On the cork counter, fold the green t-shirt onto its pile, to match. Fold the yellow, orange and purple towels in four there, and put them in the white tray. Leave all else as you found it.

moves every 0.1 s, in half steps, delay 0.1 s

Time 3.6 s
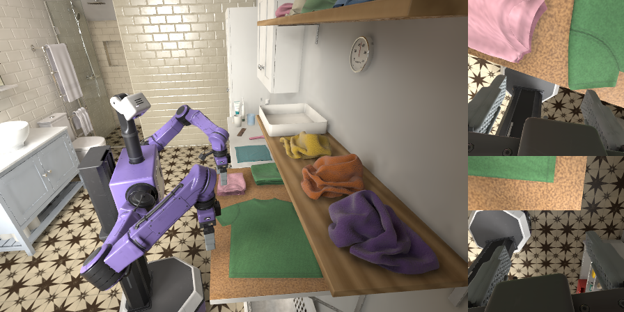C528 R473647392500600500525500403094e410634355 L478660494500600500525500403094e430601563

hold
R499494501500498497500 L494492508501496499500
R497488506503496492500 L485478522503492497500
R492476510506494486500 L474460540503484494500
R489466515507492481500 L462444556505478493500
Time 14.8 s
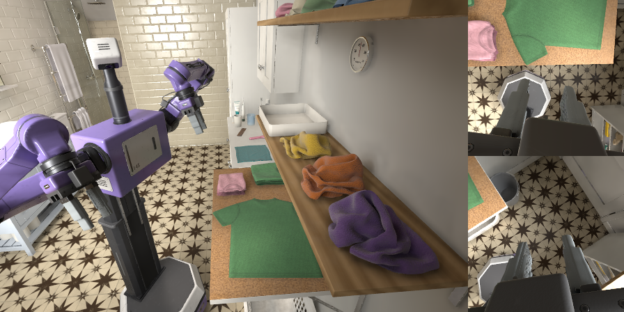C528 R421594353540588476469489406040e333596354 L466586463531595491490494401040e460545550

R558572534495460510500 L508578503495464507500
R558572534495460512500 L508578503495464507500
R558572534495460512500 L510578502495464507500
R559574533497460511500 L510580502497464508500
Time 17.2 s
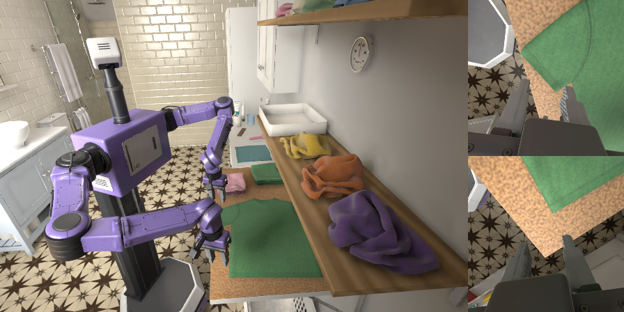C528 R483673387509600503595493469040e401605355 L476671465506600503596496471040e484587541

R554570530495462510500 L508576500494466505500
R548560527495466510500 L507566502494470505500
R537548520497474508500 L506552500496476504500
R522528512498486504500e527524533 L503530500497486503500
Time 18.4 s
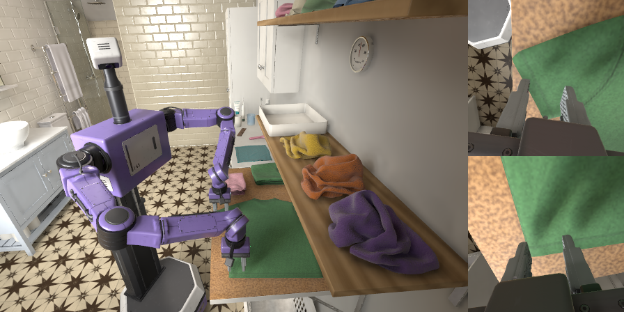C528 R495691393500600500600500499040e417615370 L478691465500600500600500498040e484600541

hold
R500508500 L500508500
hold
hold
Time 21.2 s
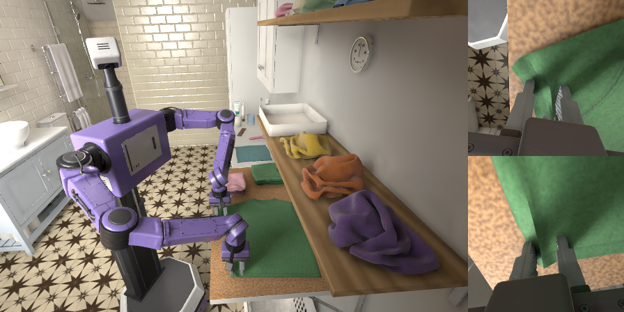C528 R495695393501600500600499498027e418616371 L477695465500600500600500499029e484602540

R500508500500500503500 L503506500500500500497
R500508500500500503497
L500506500503500500497
R499506499500500500497
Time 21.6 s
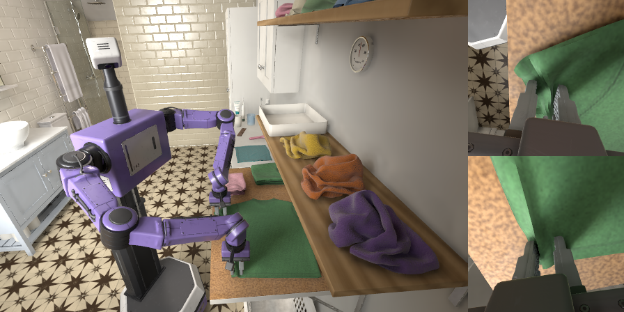C528 R495695393500600499600500498022e418616371 L478695465500600499600500499021e484602540

L500506500500500500497
R499506499501500501497 L501506501500500500500
L501506501500500500497
R500508500501500501497
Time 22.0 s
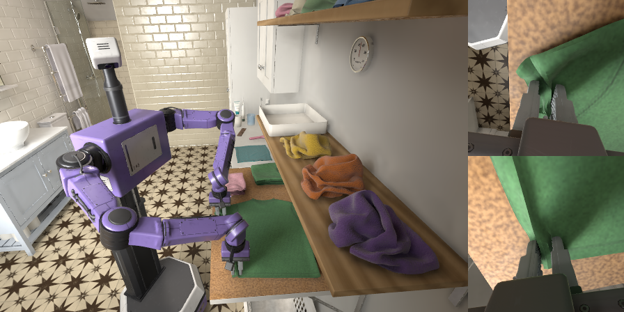C528 R495695393501600500600499498017e418616371 L477695465500600500600500499018e484602540

L503506500500500500497
R499506499500500500497
L501506501500500500497
R499506499499500501497
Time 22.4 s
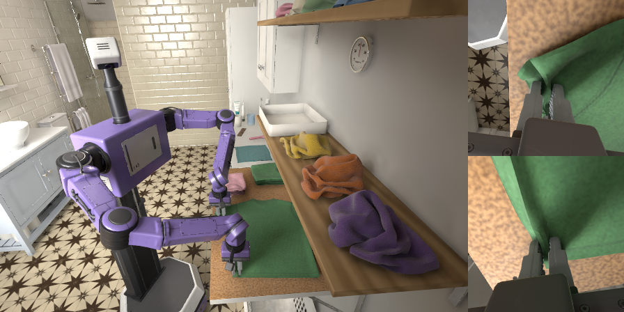C528 R495695393501600500600499498012e418616370 L478695465500600500600500498011e484602540

L500506500500500500497
R500508500500500503497
L500506500500500500497
hold
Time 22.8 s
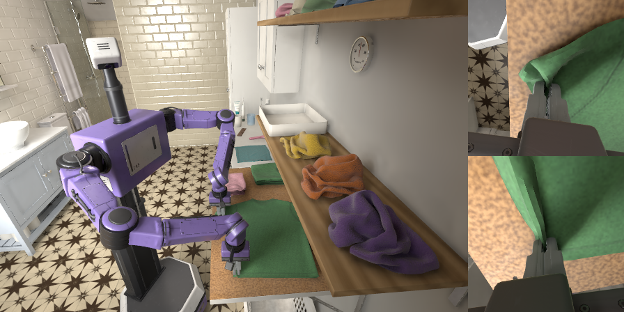C528 R495695394500600499600500498004e418616371 L477695465500600500600500498007e484602540

R499506499500500500500
hold
hold
hold
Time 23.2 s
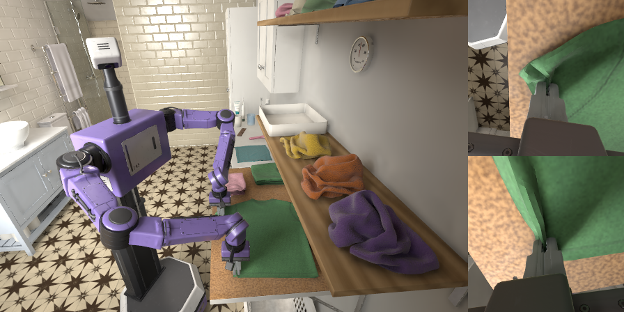C528 R495694393500600500600500498004e418616371 L477695465500600500600500498002e484602540

R501508499
hold
R500506500
L500504500501500501500
L500506500
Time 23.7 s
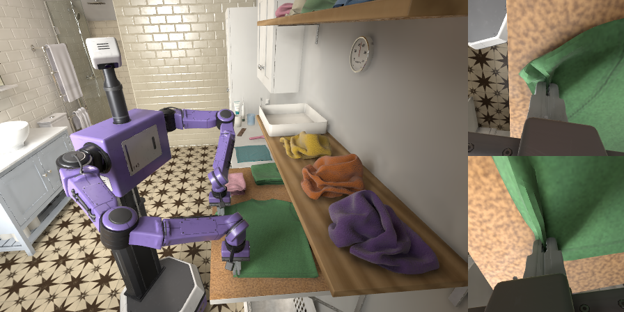C528 R495694394500600499600500498004e418616371 L477695465501600500600499499002e484602540

hold
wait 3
R496500498 L494498500
R490492498 L487488498
R483482496501500501500 L478478496
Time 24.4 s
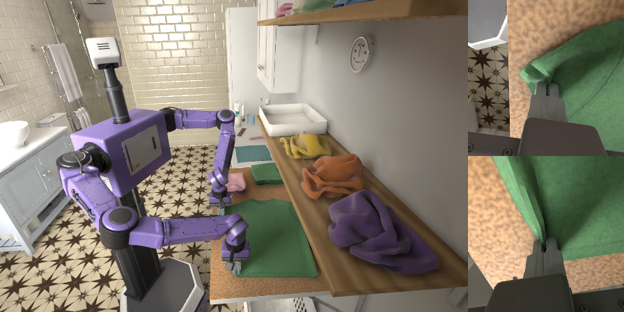C528 R495694394500600499600500498004e418615371 L477694465500600500600500499002e485602540

R475474496 L469472493
R468478494 L458476492500498500500
R459488494500498500500 L451486490
R458496492501496501500 L448494490500496500500
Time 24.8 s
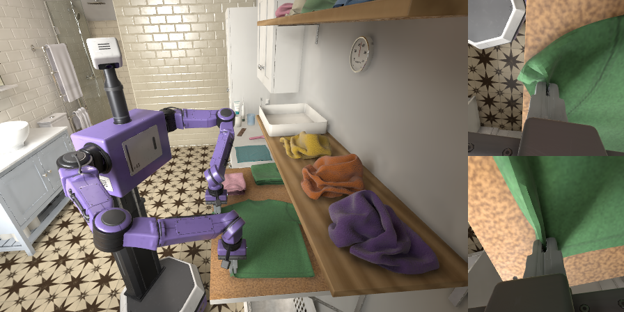C528 R491691393500600500600500498004e415613367 L473690464500600500600500499002e485600539

R458498492501494501500e467500473 L448498490500496500500
R458498492501494501500e465498473 L448498490500494500500
R458498492500494500500e463500474 L448498490
R457496491e463494474 L448496490500496500500
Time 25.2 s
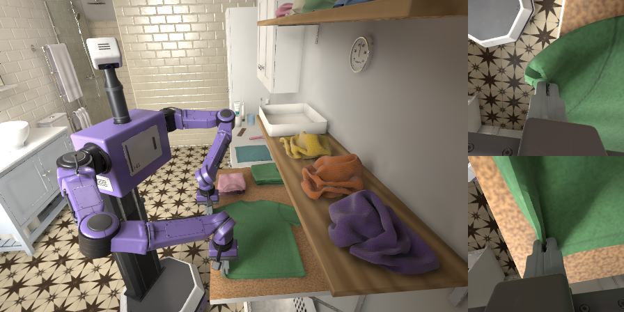C528 R483690391500600500600500502004e407612360 L462690462500600500600500502002e485600535

R456496493500496500500e466496477 L445496490500496500500
R455498492501496501500e463496477 L448498490500496500500
R458498492501496501500 L448498490500496500500
R464498492499496501500 L455498492500496503500
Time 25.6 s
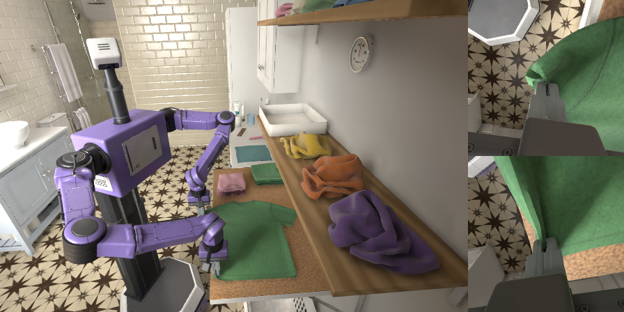C528 R476690390500600500600500504004e402611357 L454689460500600500600500504002e485601531

R472498496499496501500 L465498494
R485500498 L480500496500498500500
R493500498 L492500500
hold
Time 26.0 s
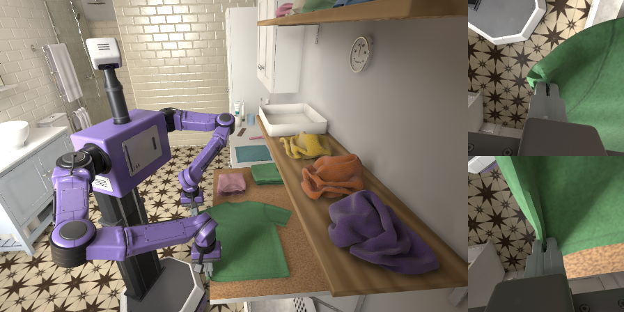C528 R471689389500600500600500506004e398611354 L447689459500600500600500506002e485603527

hold
hold
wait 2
R501496501500500503500 L503484500498500504500
R501492501500500506500 L506470500500500508500
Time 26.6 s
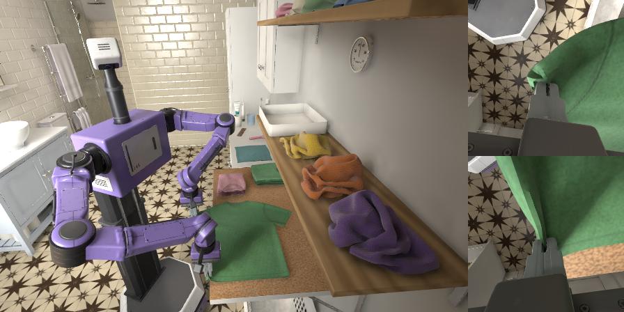C528 R470689389499600500600501506004e398610354 L447688459500600500600500506002e485602528

R503488500500498508500 L511458501499500511500
R506488500500500508500 L518458502499500511500
R508490500501500510500 L525460501498500510500
R510490502499500511500 L531462502500500508500
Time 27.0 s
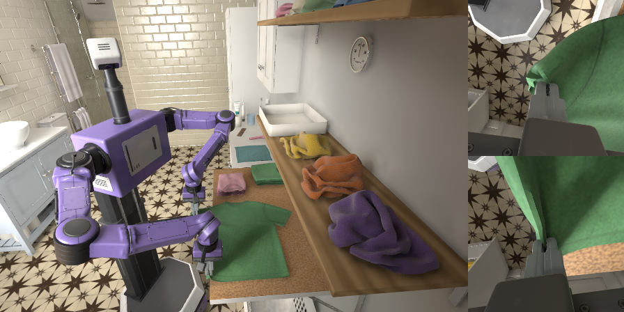C528 R471687389494600500600506506004e401609356 L450681459493600499600507506002e485599533

R511492501499500511500 L537466502501500510500
R511492501498500510500 L545468502501500510500
R514494501500500508500 L549474504499500511500
R515494502500500508500 L554478503499500511500
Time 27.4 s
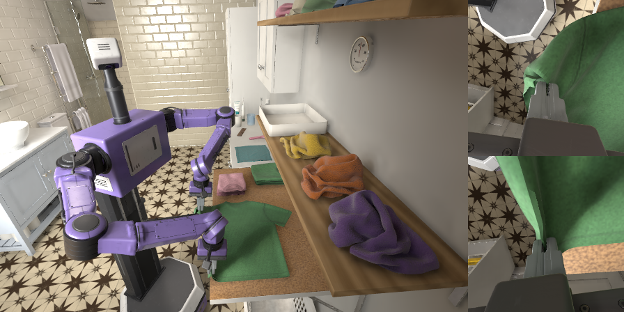C528 R473686389488599500599512506004e405609358 L456676460488599499599512506002e485597537

R518496502498500510500 L558482504499500511500
R518498502498500510500 L562486503500500508500
R520500501499500511500 L563492505500500508500
R518502500501500510500 L565496503500500508500
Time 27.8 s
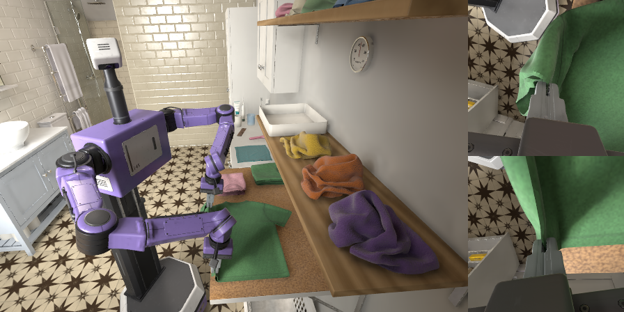C528 R477686389481598499598519506004e411608362 L468672461481598499598519506002e484595542

R520502501498500510500 L565500503499500511500
R520504501498500510500 L566506505499500511500
R518504502498500510500 L565512506499500511500
R518506502500500508500 L563516505500500508500
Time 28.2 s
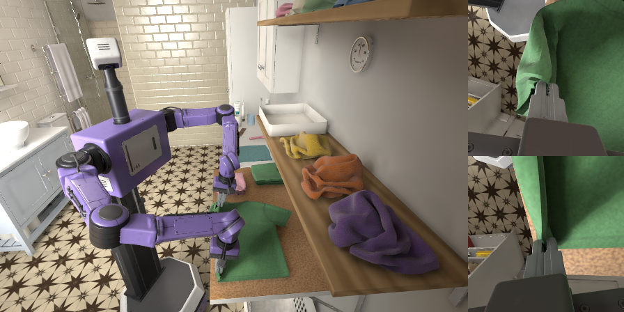C528 R480686389476597498597524506004e415609366 L478673461475597498597525506002e484596542

R517508501500500508500 L561520505500498508500
R517508501500500508500 L556524503500498508500
R516510499499500511500 L554530503500500508500
R515510502499500511500 L550532501500500508500
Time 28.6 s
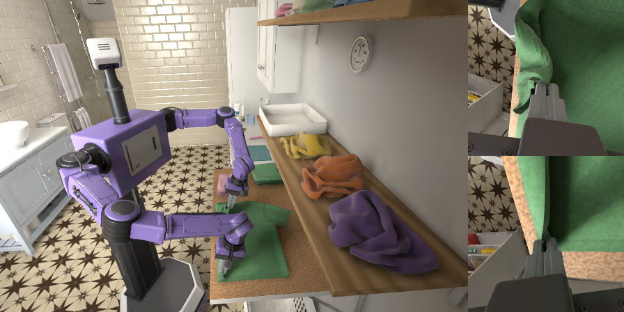C528 R483687390470595498595530506004e420610371 L489676462469595498595531507002e485598540

R513512502498500510500 L542536502498500510500
R510512502500498508500 L538538503498500510500
R508512500500498508500 L530540503500500508500
R507512499498500510500 L525542501500500508500
